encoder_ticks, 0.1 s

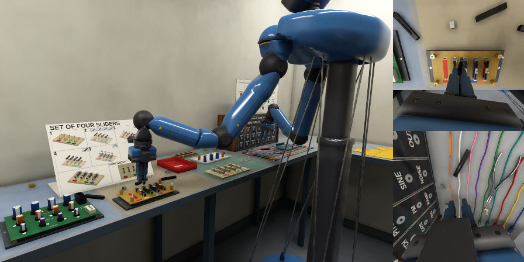R joints 27 7 116 12 -112 57, 464 -364 96, 25 9 -96, -94 -19 -26, 18. L joints 64 31 79 4 -108 107, 330 692 81, 8 0 -100, -19 -98 -2, 7. Torso joints 708. Base. Camera -473 1162 408, 72 -68 -15, -68 -73 2
2357,2133,3368,2185,771,2692,18,2777,2400,2946,2098,822,3261,7,708,0,0,2048

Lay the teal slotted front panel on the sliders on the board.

2412,2178,3310,2147,773,2649,18,2786,2468,2803,2054,879,3346,0,708,0,0,2048
